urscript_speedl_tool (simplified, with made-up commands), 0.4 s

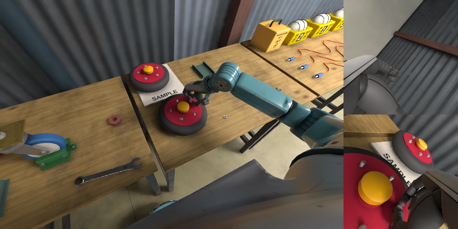R 89 480 417, 1 100 -1, -64 1 77, 1, tips 18 36 106, 19 59 108, 6 43 71. L -552 -97 72, -34 -2 94, 90 26 34, 96, tips 15 12 123, 21 -106 124, 4 -106 125. Base. Head -25 54. Camera 535, 0 81 59, 100 0 0

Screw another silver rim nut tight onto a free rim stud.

right: speedl(in_tool([-0.002, -0.002, 0.000, -0.01, 0.01, 0.46]), a=5)
right: rq_move(250)
right: set_thumb([0.000, -0.011, 0.004])
right: set_index([-0.003, 0.017, 0.008])
right: set_middle([0.000, 0.000, 0.002])
left: speedl(in_tool([0.000, 0.000, 0.000, 0.00, 0.00, 0.00]), a=5)
left: rq_move(0)
left: set_thumb([0.000, 0.000, 0.000])
left: set_index([0.000, 0.000, 0.000])
left: set_middle([0.000, 0.000, 0.000])
set_base([0.000, 0.000, 0.000])
set_head([0.00, 0.00])
